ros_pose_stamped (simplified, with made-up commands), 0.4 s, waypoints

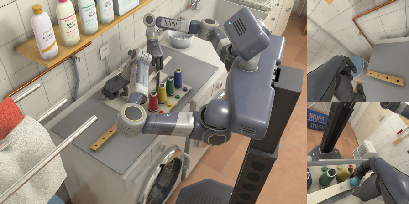R 489 -260 227, -1 0 -100, -59 80 1, 24, tips 15 28 124, 24 68 125, 6 66 126, -10 40 66, -22 39 60. L 537 111 300, 0 0 -100, -85 -53 0, 18, tips 17 -24 107, 17 -70 108, 6 -43 74, -10 -40 66, -21 -39 60. Base. Camera 7 955 1229, 28 -66 -70, -92 -39 0
right_pose: {position: {x: 0.4891, y: -0.2601, z: 0.2269}, orientation: {x: 0.313, y: -0.950, z: -0.002, w: 0.002}}
right_gripper: {position: 0.0237}
right_thumb: {thumb_x: 0.0148, thumb_y: 0.0282, thumb_z: 0.1245}
right_index: {index_x: 0.0236, index_y: 0.0675, index_z: 0.1254}
right_middle: {middle_x: 0.0064, middle_y: 0.0664, middle_z: 0.1257}
right_ring: {ring_x: -0.0101, ring_y: 0.0399, ring_z: 0.0662}
right_little: {little_x: -0.0217, little_y: 0.0388, little_z: 0.0598}
left_pose: {position: {x: 0.5372, y: 0.1107, z: 0.3002}, orientation: {x: 0.875, y: -0.484, z: 0.000, w: 0.001}}
left_gripper: {position: 0.0181}
left_thumb: {thumb_x: 0.0166, thumb_y: -0.0237, thumb_z: 0.1068}
left_index: {index_x: 0.0172, index_y: -0.0705, index_z: 0.1083}
left_middle: {middle_x: 0.0060, middle_y: -0.0431, middle_z: 0.0737}
left_ring: {ring_x: -0.0097, ring_y: -0.0401, ring_z: 0.0658}
left_little: {little_x: -0.0209, little_y: -0.0391, little_z: 0.0597}
base: {forward: 0.0000, left: 0.0000, turn_left: 0.000}

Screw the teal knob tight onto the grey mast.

right_pose: {position: {x: 0.4893, y: -0.2611, z: 0.2258}, orientation: {x: 0.307, y: -0.952, z: -0.002, w: 0.002}}
right_gripper: {position: 0.0070}
right_thumb: {thumb_x: 0.0166, thumb_y: 0.0399, thumb_z: 0.1212}
right_index: {index_x: 0.0226, index_y: 0.0611, index_z: 0.1242}
right_middle: {middle_x: 0.0064, middle_y: 0.0589, middle_z: 0.1225}
right_ring: {ring_x: -0.0101, ring_y: 0.0404, ring_z: 0.0637}
right_little: {little_x: -0.0207, little_y: 0.0388, little_z: 0.0578}
left_pose: {position: {x: 0.5374, y: 0.1101, z: 0.3001}, orientation: {x: 0.875, y: -0.484, z: -0.001, w: 0.001}}
left_gripper: {position: 0.0182}
left_thumb: {thumb_x: 0.0166, thumb_y: -0.0238, thumb_z: 0.1068}
left_index: {index_x: 0.0172, index_y: -0.0712, index_z: 0.1076}
left_middle: {middle_x: 0.0061, middle_y: -0.0432, middle_z: 0.0732}
left_ring: {ring_x: -0.0097, ring_y: -0.0402, ring_z: 0.0653}
left_little: {little_x: -0.0207, little_y: -0.0392, little_z: 0.0598}
